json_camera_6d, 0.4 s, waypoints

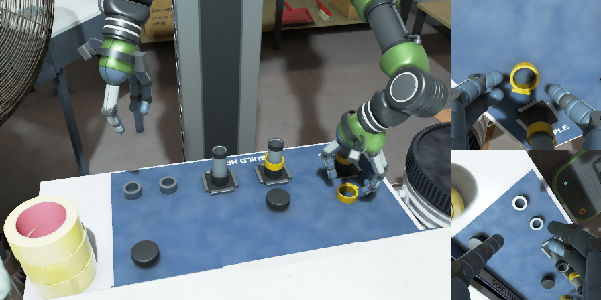R -178 -64 823, -1 78 63, 34 -59 73, 52, tips 0 -35 146, 12 34 147, -12 34 147. L 252 58 899, -1 78 63, -88 -30 36, 53, tips 0 35 145, 12 -35 147, -12 -34 146. Base. Camera 663, 0 -78 -63
{"right": {"position": [-0.178, -0.064, 0.823], "rotation": [-0.939, -0.219, 0.265, 0.344, -0.586, 0.734], "gripper": 0.052, "thumb": [0.000, -0.035, 0.146], "index": [0.012, 0.034, 0.147], "middle": [-0.012, 0.034, 0.147]}, "left": {"position": [0.252, 0.058, 0.899], "rotation": [-0.471, 0.553, -0.687, -0.882, -0.300, 0.363], "gripper": 0.053, "thumb": [0.000, 0.035, 0.145], "index": [0.012, -0.035, 0.147], "middle": [-0.012, -0.034, 0.146]}, "base": [0.000, 0.000, 0.000]}

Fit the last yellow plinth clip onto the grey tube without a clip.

{"right": {"position": [-0.178, -0.064, 0.823], "rotation": [-0.939, -0.219, 0.265, 0.344, -0.586, 0.734], "gripper": 0.052, "thumb": [0.000, -0.035, 0.146], "index": [0.012, 0.034, 0.147], "middle": [-0.012, 0.034, 0.147]}, "left": {"position": [0.253, 0.085, 0.920], "rotation": [-0.470, 0.553, -0.688, -0.883, -0.299, 0.363], "gripper": 0.040, "thumb": [0.000, 0.029, 0.145], "index": [0.012, -0.027, 0.147], "middle": [-0.012, -0.027, 0.147]}, "base": [0.000, 0.000, 0.000]}
